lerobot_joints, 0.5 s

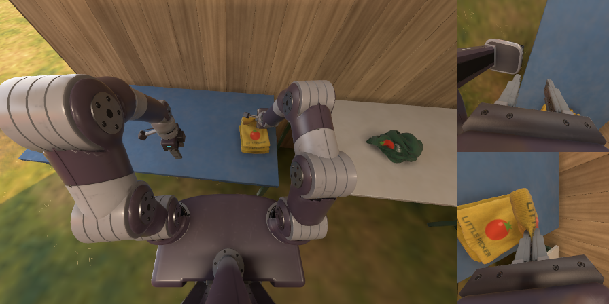R joints -3 24 38 92 0 -16 92, 588 -164 205, 69 3 -73, 73 0 69, 7. L joints 4 -3 24 120 0 38 -93, 338 210 280, 0 0 -100, 100 3 0, 50. Torso joints 778. Base. Head 0 60. Camera 9 0 837, 50 0 -87, 0 -100 0
{"right_j1.pos": -2.8, "right_j2.pos": 23.6, "right_j3.pos": 37.5, "right_j4.pos": 91.8, "right_j5.pos": 0.3, "right_j6.pos": -16.4, "right_j7.pos": 91.7, "right_grip.pos": 7, "left_j1.pos": 4.5, "left_j2.pos": -2.9, "left_j3.pos": 24.4, "left_j4.pos": 120.1, "left_j5.pos": 0.3, "left_j6.pos": 38.3, "left_j7.pos": -93.0, "left_grip.pos": 53, "t1.pos": 777.6, "forward.pos": 0.0, "left.pos": 0.0, "turn_left.pos": 0.0, "pan.pos": 0.0, "tilt.pos": 60.0}

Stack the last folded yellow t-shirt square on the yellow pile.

{"right_j1.pos": -2.9, "right_j2.pos": 22.7, "right_j3.pos": 40.5, "right_j4.pos": 94.0, "right_j5.pos": 0.8, "right_j6.pos": -23.3, "right_j7.pos": 91.3, "right_grip.pos": 6, "left_j1.pos": 4.5, "left_j2.pos": -2.9, "left_j3.pos": 24.4, "left_j4.pos": 120.2, "left_j5.pos": 0.3, "left_j6.pos": 38.3, "left_j7.pos": -93.0, "left_grip.pos": 53, "t1.pos": 777.6, "forward.pos": 0.0, "left.pos": 0.0, "turn_left.pos": 0.0, "pan.pos": 0.0, "tilt.pos": 60.0}
